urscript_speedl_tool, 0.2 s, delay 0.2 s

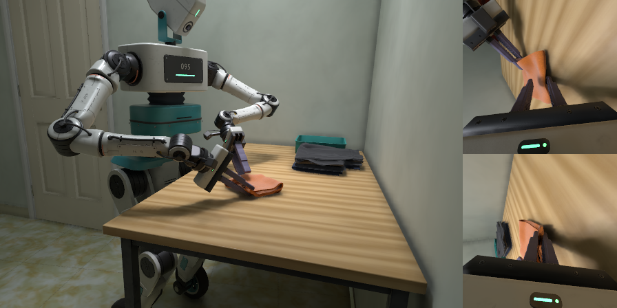R 57 317 908, 75 57 34, -53 82 -21, 10. L 52 301 1028, 31 64 -71, -25 77 58, 36. Base. Camera 1120, 0 22 98, 100 -2 0

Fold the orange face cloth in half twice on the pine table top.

speedl(in_tool([0.000, 0.000, 0.000, 0.00, 0.00, 0.00]), a=5) # right
rq_move(245) # right
speedl(in_tool([0.001, 0.025, -0.037, -0.28, -0.01, 0.00]), a=5) # left
rq_move(183) # left
set_base([0.000, 0.000, 0.00])
